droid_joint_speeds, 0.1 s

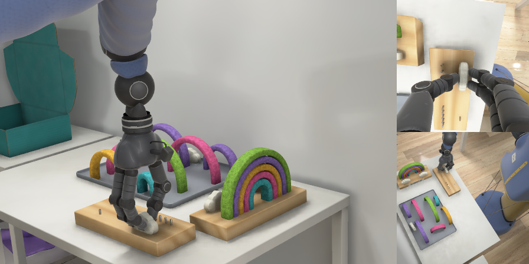R joints 115 35 -121 125 -66 8 -28, 609 -156 867, -1 -1 -100, -91 -42 2, 17, tips 0 -19 177, 15 20 178, -15 20 179. Torso joints 609. Camera 280 -1357 1389, 34 90 -27, 93 -37 -6

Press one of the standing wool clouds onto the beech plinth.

[0.01, 0.01, 0.00, 0.00, -0.01, 0.01, -0.01, 0.91, 0.000, -0.013, 0.012, 0.000, 0.010, 0.010, 0.000, 0.010, 0.010, 0.001]
